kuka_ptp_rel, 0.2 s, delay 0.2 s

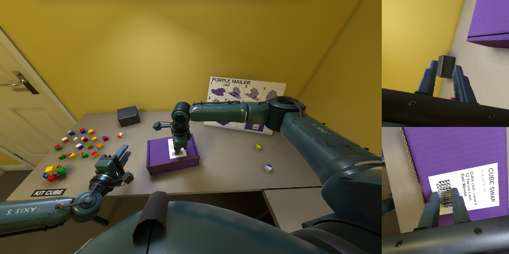R joints 77 24 -92 93 79 -74 -21, 461 -30 105, 3 16 -99, 100 0 3, 20. L joints 73 56 -124 125 -44 -65 32, 465 170 151, 94 -28 -17, -18 1 -98, 26. Torso joints 421. Base. Head -13 43. Camera 111 -18 574, 71 -16 -69, -22 -98 0

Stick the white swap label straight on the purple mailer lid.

R: PTP_REL {A1 -1.08, A2 8.71, A3 2.58, A4 5.21, A5 2.55, A6 1.20, A7 -0.10}
R: GRIP(59.8)
L: PTP_REL {A1 -0.02, A2 0.04, A3 -0.03, A4 0.08, A5 -0.08, A6 -0.06, A7 -0.01}
L: GRIP(59.5)
